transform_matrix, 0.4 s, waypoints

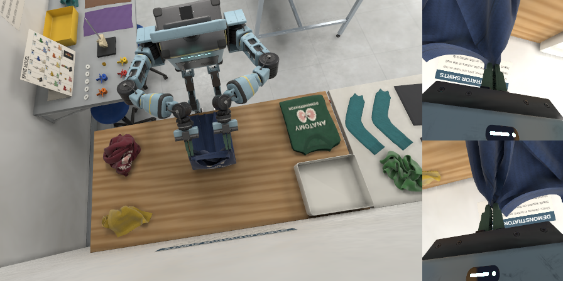R 723 -96 294, 84 -1 -54, 0 100 -1, 4. L 724 85 303, 84 -1 -54, 1 100 -1, 4. Base. Camera 1018 44 1270, -33 -3 -94, 15 99 -9
right matrix: -0.538 -0.002 0.843 0.723 -0.012 1.000 -0.005 -0.096 -0.843 -0.013 -0.538 0.294; gripper: 0.004
left matrix: -0.543 0.010 0.840 0.724 -0.002 1.000 -0.014 0.085 -0.840 -0.009 -0.543 0.303; gripper: 0.004
base: 0.000 0.000 0.000

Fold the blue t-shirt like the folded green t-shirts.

right matrix: -0.503 -0.003 0.864 0.673 -0.020 1.000 -0.008 -0.095 -0.864 -0.021 -0.503 0.274; gripper: 0.006
left matrix: -0.507 0.006 0.862 0.669 0.008 1.000 -0.003 0.088 -0.862 0.005 -0.507 0.281; gripper: 0.005
